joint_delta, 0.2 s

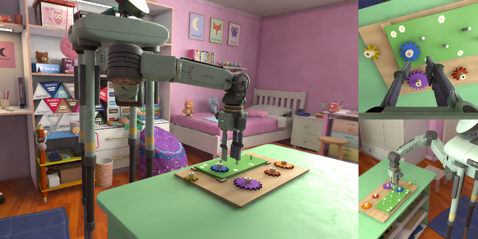R joints 25 106 -90 117 104 -83 91, 585 242 844, 0 0 -100, 0 100 0, 36. Torso joints 609. Base. Camera 1205 -309 1100, -86 48 -17, 48 88 4

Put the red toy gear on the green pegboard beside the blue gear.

R424498487415506487495500 B500500500
